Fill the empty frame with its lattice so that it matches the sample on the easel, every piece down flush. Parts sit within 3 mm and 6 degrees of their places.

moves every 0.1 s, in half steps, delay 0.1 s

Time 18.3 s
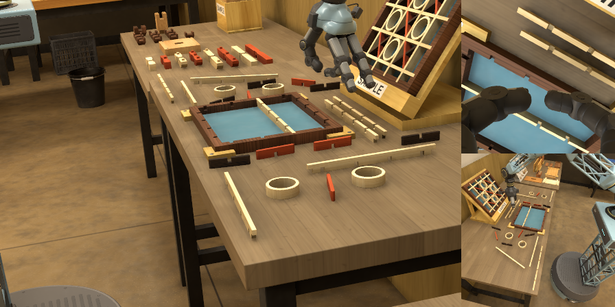C520 R548600665485598514555520419013t500481658i530624657m500517661r470625657e466466666

R501500633503540496500
R504500631503540496500
R504504631501542496500e481498580
R502512631501542496500e480506582
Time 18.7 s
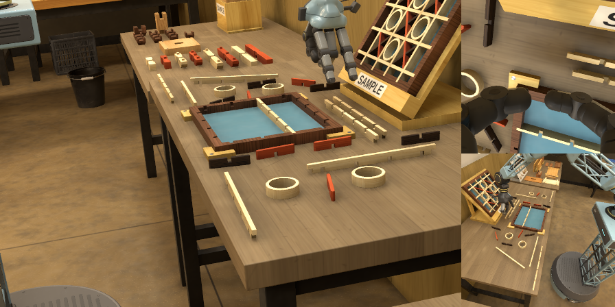C520 R549600692492598518529520406013t500481658i530624657m500517661r470625657e462464681

R501524626501540496500e483516578
R501544600501536496500
R503556572501530496500
R501556537500520498500
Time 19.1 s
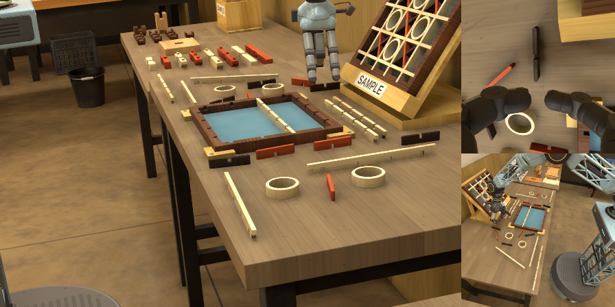C520 R550607716500598520502520402013t500481658i530624657m500517661r470625657e459467697

R499544514
R498524500500502498500
R498508498
R500500498
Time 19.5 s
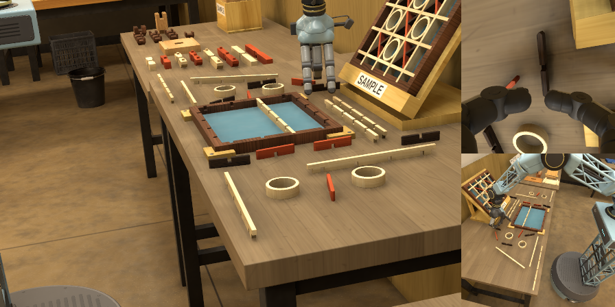C520 R550614719502598520496520402013t500481658i530624657m500517661r470625657e460473700

hold
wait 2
R500502498
R501508496
R501518496502500500500
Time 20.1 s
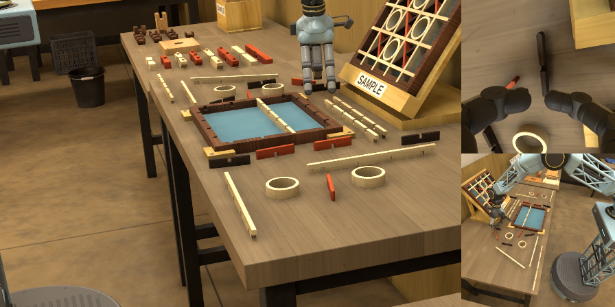C520 R550614719502598520497520402013t500481658i530624657m500517661r470625657e460473700

R500524498
R500524500
R500516498
R503508482
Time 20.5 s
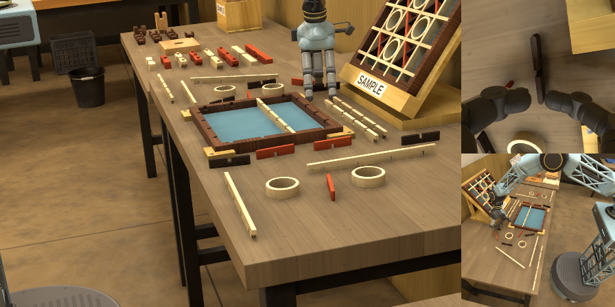C520 R550619719502598521497521402013t500481658i530624657m500517661r470625657e462476699

R509502461
R512500445
R514500437
R514500437
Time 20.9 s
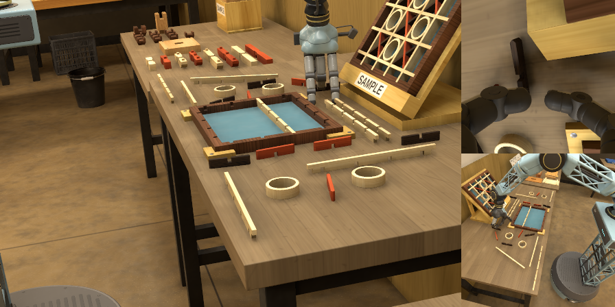C520 R552620712502598521497521402013t500481658i530624657m500517661r470625656e464476695

R514500437
R512500445
R510500457
R506498479
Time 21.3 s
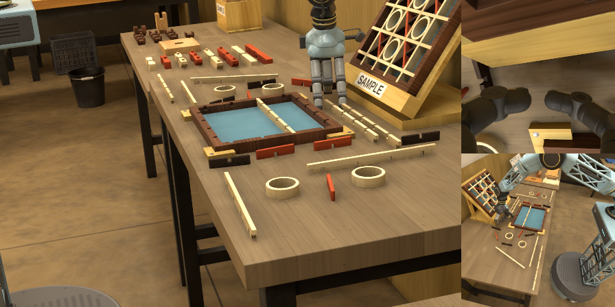C520 R554620699502598521496521402013t500481658i530624657m500517661r470625656e466477688

R501498496
hold
hold
hold
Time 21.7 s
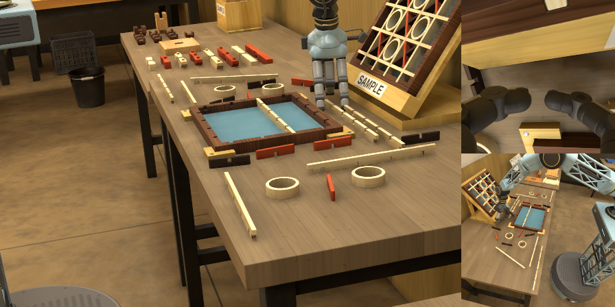C520 R555620697502598521497521402013t500481658i530624657m500517661r470625656e466477687

R500470500
R496440499498504500500
R477414492492526500500
R457418478487548504500
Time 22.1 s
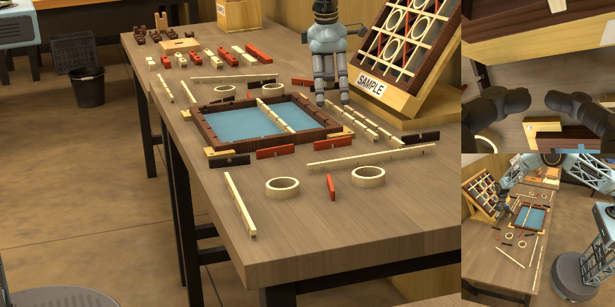C520 R554612696503598520494520402013t500481658i530624657m500517661r470625656e462468689

R473444438483562505500
R500478394482566507500
R525502370482566511500
R535504368483566513500
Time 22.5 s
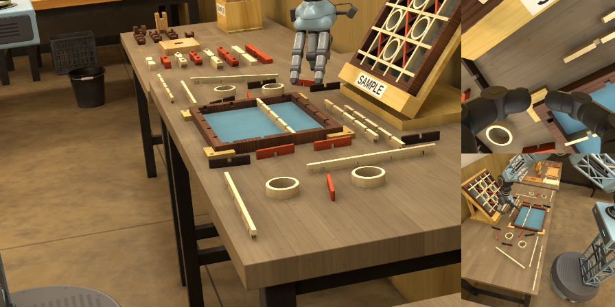C520 R550602685506599509457510410013t500481658i530624657m500517661r470625656e457462694

R540500373485564513500
R543500372485564513500
R543502372487564514500
R542502374489562514500
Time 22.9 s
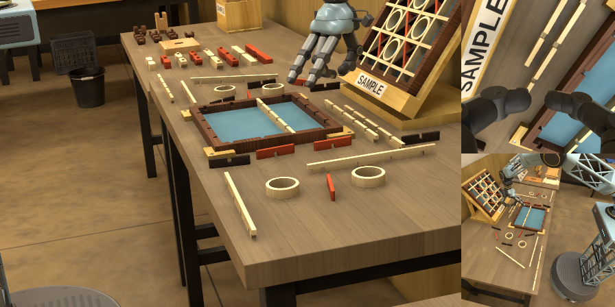C520 R558602657497600498420497440013t500481658i530624657m500517661r470625656e465475690

R543502372493552513500
R543508370496540509500
R543520372499522506500
R539534381
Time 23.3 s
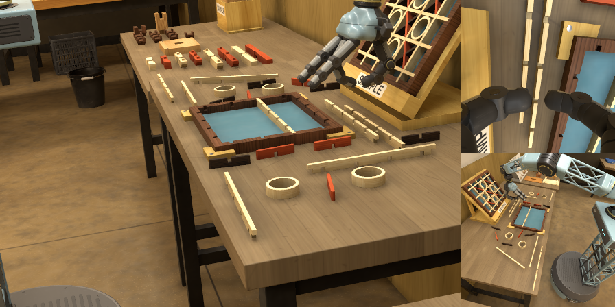C520 R566602631486599495404485474013t500481658i530624657m500517661r470625656e474494672

R530552404
R521564433
R512562468
R507548487
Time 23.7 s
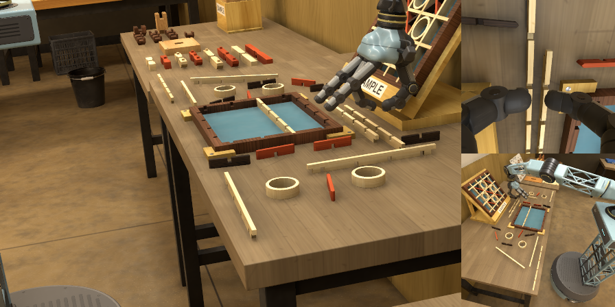C520 R572612611484599496404484478013t500481658i530624657m500517661r470625657e477514650

R502526498
hold
hold
hold
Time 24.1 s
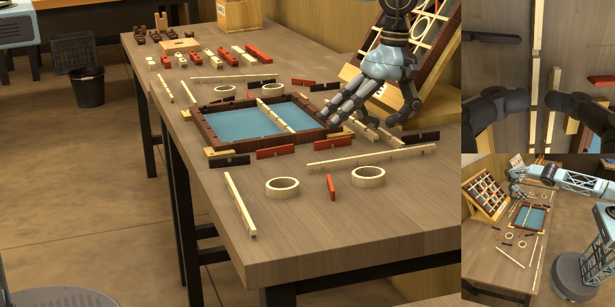C520 R573619609485599496404484477013t500481658i530624657m500517661r470625657e477520646

R500498500
hold
Re500504510
Re500508512
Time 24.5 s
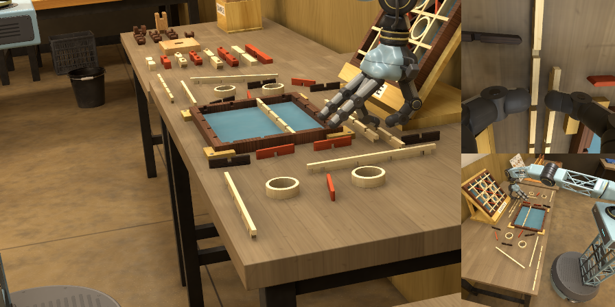C520 R573618609485599496404485477013t500481658i530624657m500517661r470625657e477520647

hold
R502498502
R500500500
hold
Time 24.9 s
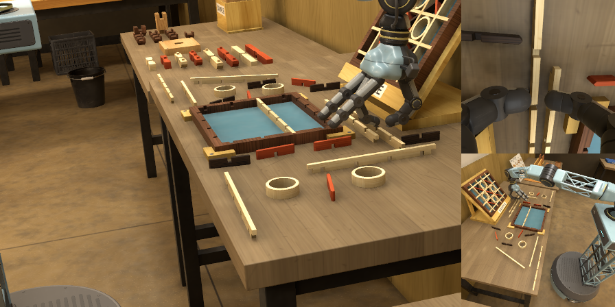C520 R573618609485599496404485477013t500481658i530624657m500517661r470625656e477520648

hold
hold
R500510500t500503500m500497500
R500520502t500505500m500494500
hold
